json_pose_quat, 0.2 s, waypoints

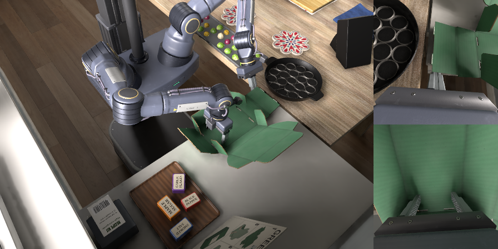R 488 28 15, 0 0 -100, 100 2 0, 79. L 411 314 6, 54 -7 -84, -1 -100 8, 0. Base. Camera 957 -467 1034, -46 34 -82, 61 79 -1
{"right": {"position": [0.488, 0.028, 0.015], "rotation": [0.000, -0.700, -0.715, 0.000], "gripper": 0.079}, "left": {"position": [0.411, 0.314, 0.006], "rotation": [0.039, 0.959, 0.006, 0.279], "gripper": 0.000}, "base": [0.000, 0.000, 0.000]}

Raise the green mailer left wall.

{"right": {"position": [0.487, 0.027, 0.003], "rotation": [0.002, -0.698, -0.716, 0.004], "gripper": 0.080}, "left": {"position": [0.413, 0.313, 0.033], "rotation": [0.096, 0.966, 0.011, 0.240]}}
